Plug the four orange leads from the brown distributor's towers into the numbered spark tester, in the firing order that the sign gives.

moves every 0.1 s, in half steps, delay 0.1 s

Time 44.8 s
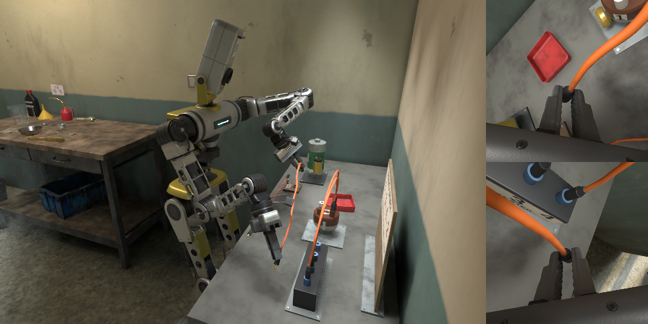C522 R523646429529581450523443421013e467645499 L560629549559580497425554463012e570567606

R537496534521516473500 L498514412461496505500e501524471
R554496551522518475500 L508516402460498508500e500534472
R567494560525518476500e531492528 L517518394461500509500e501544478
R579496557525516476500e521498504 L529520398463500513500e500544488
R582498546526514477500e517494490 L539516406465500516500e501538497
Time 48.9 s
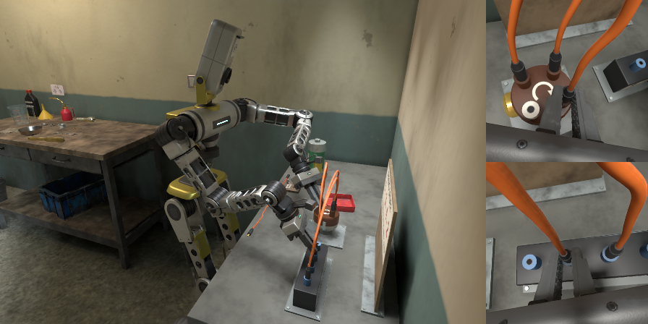C522 R554653448558580482471499404013e476640502 L571644503542573446421500439012e569590600

hold
R498530501505500509500 L497528502508500505500
R498516501503500505500 L498516501505500504500
R500502500502500503500 L497504499502500503500e502488499
R500492500503500501500 L499492498501500502500e502486499
R500490500 L499490498
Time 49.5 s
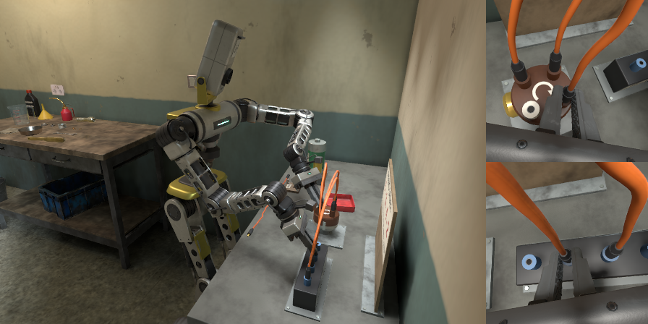C522 R554653448557580483471500404013e477641503 L571644503542573446421500438013e569589600

hold
R498488501499500498500
hold
hold
R498498501500500500500 L498498501500500500500
hold
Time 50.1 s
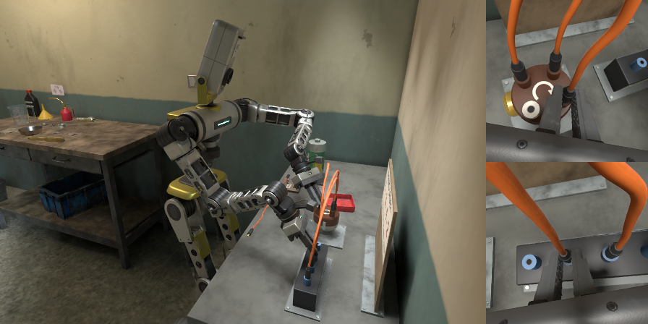C522 R554653448557581484471501404013e477640502 L571644503542574447421500438013e569589600

hold
hold
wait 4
R498498501500500500514 L498498501500500500514
hold
R498502501
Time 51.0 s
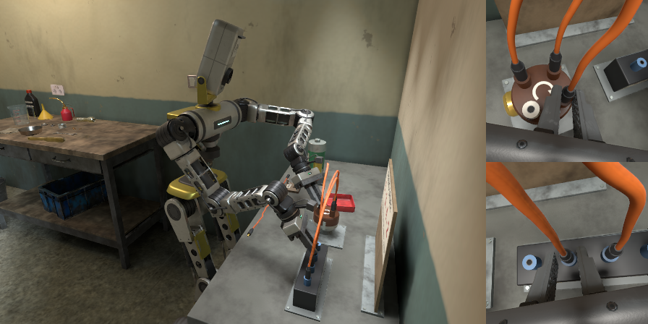C522 R554652448557581483471501404027e477640502 L571644503542574447421500438026e569589600

L501504502
hold
R498496501 L499498503500500500500
R497488502499500498500 L497490502499500498500
R490482503 L494484506
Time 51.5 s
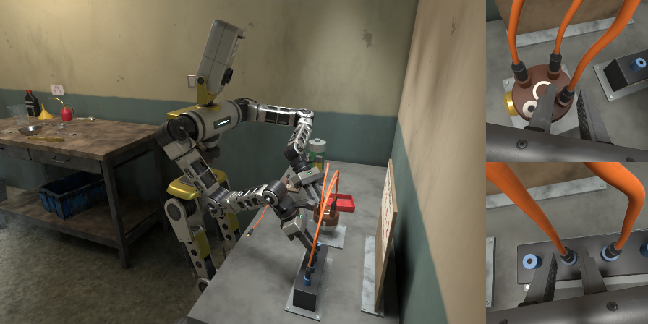C522 R554652448557581484471501404027e477640502 L571644503542574447421500438027e569588600

R485480507 L490482515499500498500
R478478511 L491480524502500492500
R471478518 L492480533508500483500
R467484522 L496484540517498478500
R466488528 L499488545521496473500
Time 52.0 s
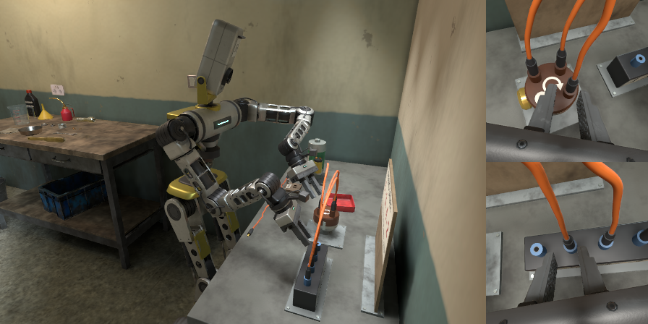C522 R548646451557580483471501404027e476641504 L569638509548571449422509439027e570586602

R461494533e471518518 L502494550523496472500e501478490
R458498539500500500529e458524512 L504496556527496474529
R453502542e454524516 L506498564529496475500
R452502548e449524512 L508500570530496477500
R453500550497496507500e443522490 L511500575532496480500
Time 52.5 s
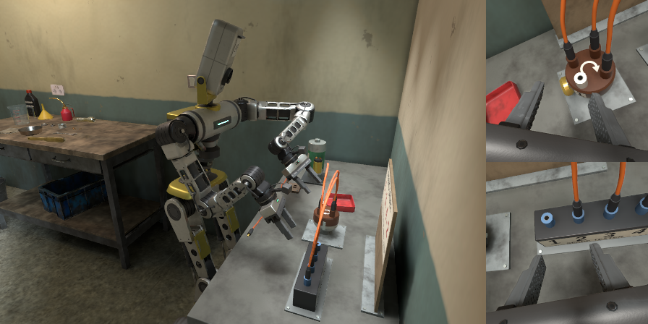C522 R537645461558580483471500404056e467647508 L569637525566567468430542443056e570581601

R456502548493490516500e449514475 L511500575535494484500
R461504544492484521500e469506477 L512498574534494486500
R465506542491478527500 L514500573535494488500
R472504535491480524500 L513500564530496491500
R484498524493484516500e498496473 L511500545522496494500
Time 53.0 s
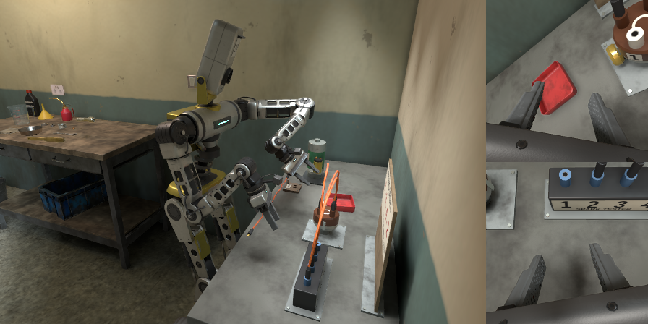C522 R526646473546587483485489402056e456650504 L573637545576564491439567457056e570577604

R494494518495488510500e474484411 L508502533518496496500
R490500518497490511500e459472375 L509502530517498497500
R483506518498490515500e469466395 L511500530518498499500
R482504528497482518500e482454401 L515504545523496500500
R480502536494474520500e491436393 L522508559531494500500
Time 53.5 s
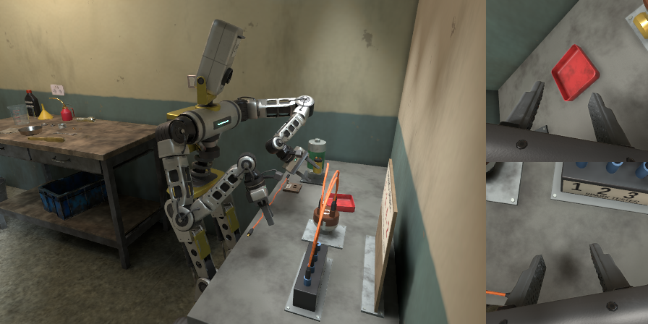C522 R523646479536592484497484401056e450645484 L575637554578562504442575468056e570575606

R472504538493472523500e497432403 L524514567536494502500
R467502541492470521500e506434426 L524516570537494503500
R463500546491468520500e511440442 L524520570536494506500
R459500548490468518500e516444453 L524524570536494509500
R460502545489468516500e524448462 L519528570535494511500
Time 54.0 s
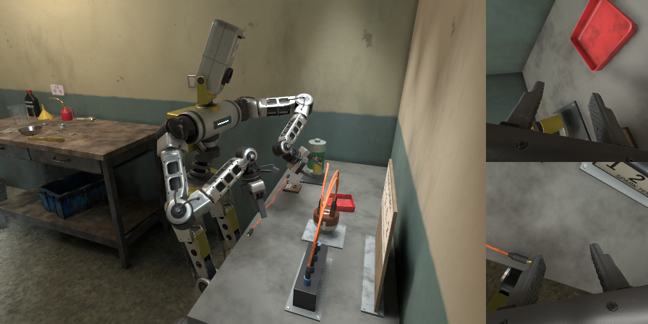C522 R514646490522596483528477407056e451628462 L582641572575559528441580491056e570574612

R465504542485468514500e533450470 L513528572534496514500
R474508539482470513500e545452482 L503528575534496517500
R482510536481472514500e558452491 L494526579532496518500
R489518532479474515500e567452499 L484528582531498521500
R495524526477476516500e573456509 L475528586530498522500
